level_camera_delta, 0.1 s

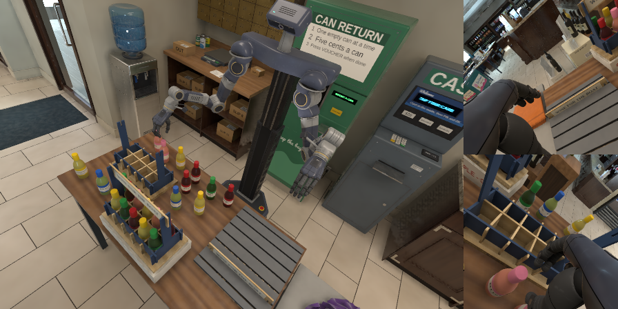R -267 835 1015, 0 100 0, -64 0 -77, 39, tips 15 20 124, 24 74 125, 7 74 125, -10 41 66, -21 39 60. L 376 666 579, -15 97 -19, 59 24 77, 96, tips 15 12 123, 21 -106 124, 4 -106 125, -13 -107 122, -28 -104 102. Base. Camera 1013, 11 67 73, 99 -15 0

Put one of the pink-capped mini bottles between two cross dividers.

R505503481500499500501t500500500i500501500m500501500r500500499l500500500 L500500500 B500500500
